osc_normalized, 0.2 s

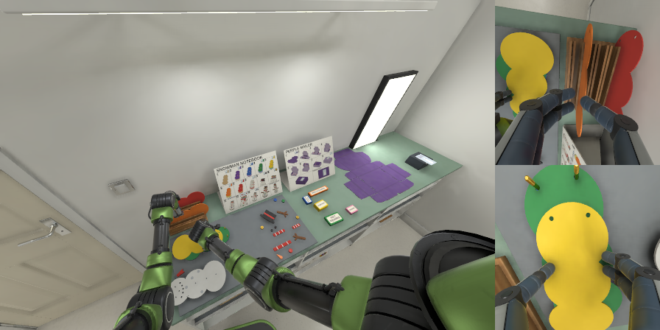R 560 111 895, -1 0 -100, -100 -7 1, 69, tips 0 -42 145, 12 43 147, -12 44 147. L 680 229 1026, 12 -7 -99, 97 23 11, 7, tips 0 13 146, 12 -12 146, -12 -11 147. Base. Camera 115 -16 1819, 72 -16 -68, -21 -98 0

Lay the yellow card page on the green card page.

[0.000, 0.001, 0.019, 0.000, 0.000, 0.000, 0.16, 0.000, 0.050, -0.007, 0.000, -0.044, -0.001, 0.000, -0.037, 0.000, 0.000, 0.000, 0.000, 0.000, 0.000, 0.000, 0.89, 0.000, 0.000, 0.000, 0.000, 0.000, 0.000, 0.000, 0.000, 0.000, 0.000, 0.000, 0.000]
